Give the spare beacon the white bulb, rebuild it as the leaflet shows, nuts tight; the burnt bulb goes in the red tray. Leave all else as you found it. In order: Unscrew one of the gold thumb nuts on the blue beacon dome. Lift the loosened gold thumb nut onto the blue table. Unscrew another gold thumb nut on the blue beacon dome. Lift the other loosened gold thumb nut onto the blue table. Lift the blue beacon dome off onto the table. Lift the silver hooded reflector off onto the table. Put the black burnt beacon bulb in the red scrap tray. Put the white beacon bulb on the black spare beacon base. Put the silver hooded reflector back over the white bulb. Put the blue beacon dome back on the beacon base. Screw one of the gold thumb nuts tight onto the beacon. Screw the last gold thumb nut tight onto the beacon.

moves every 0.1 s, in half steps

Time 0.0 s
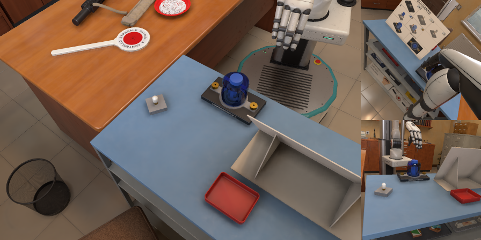C555 R590676467500600499466499406136t521485675i530648677m506649678r482650673l460647646e655600584

hold
Ri499500500m500498500
Ri497500500m500473498r500485502l500497502
Ri494500500m501437479r501441491l502469509
Ri493500499m502423446r502416458l509424494
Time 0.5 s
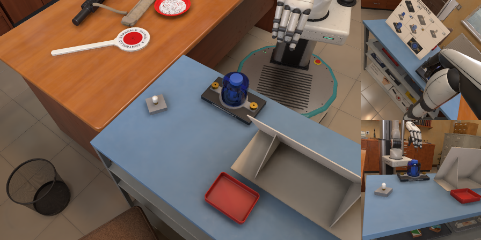C555 R590676467500600499466499406127t521485675i527648677m506617674r482627674l461638650e655600584

Rm503444439r503429424l510414454
Rm502477456r501467434l505445433
Rm501495483r501494465l502484452
R500500500m500498491l500501479
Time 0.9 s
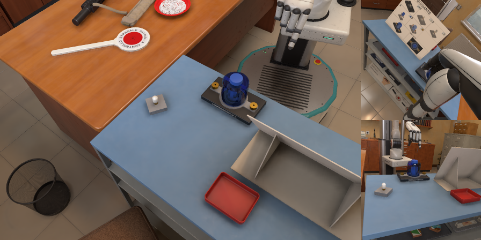C555 R590676467499600499466499406097t521484675i522643678m509562612r485556597l469554592e655600584

Rm500500494r501500497l502500495
Rr501501498l501500497 B504499499
Rl501501498 B514496498
B528493497
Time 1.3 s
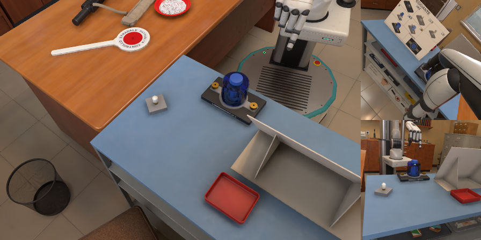C555 R587676464499600499466498406097t521484675i522643678m509562606r486557593l470555586e654600582

Rl500501498 B540490495
B550487494
B555486493
B557486492
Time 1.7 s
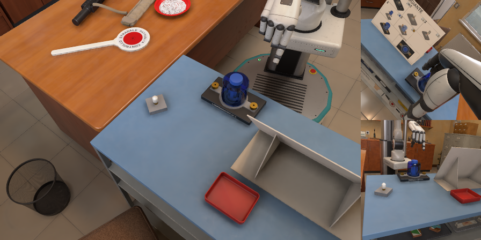C555 R572676446499600499464499407097t521484675i522643678m509562606r486557593l469555585e642600564

B556486493
B551487494
B543489494
B531492496
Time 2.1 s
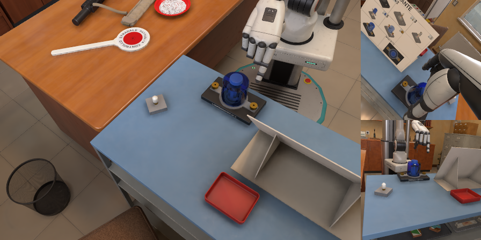C555 R558676430500600499462499407097t521484675i522643678m509562606r486557593l469555585e628600545

B517496498
hold
hold
hold
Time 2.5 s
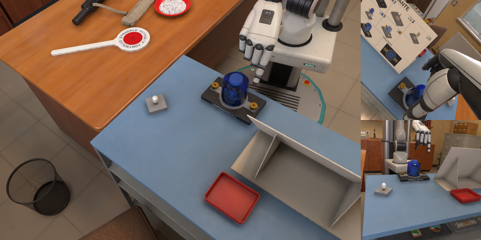C555 R555676428500600499462499408097t521484675i522643678m509562606r486557593l469555585e626600541

hold
R494504503500500497500t500502501i499500500
R487506507500502494500t500507501i500494500
R482508507501502493500t500511501i500490500
